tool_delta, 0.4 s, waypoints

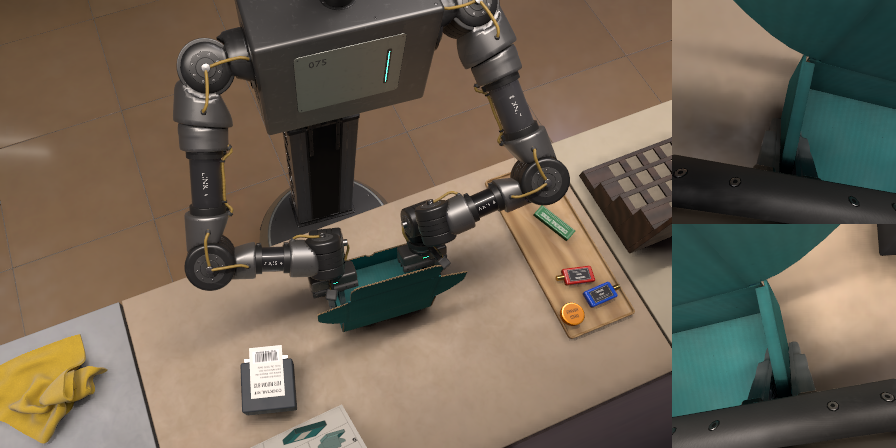R 15 1366 366, 13 89 -44, -96 0 -28, 13. L 230 1366 431, 13 89 -44, -96 0 -29, 9. Base. Camera 2251, 1 92 40, 100 -1 0

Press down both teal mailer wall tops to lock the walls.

R497501503500500500521 L499500502500500500525 B500500500
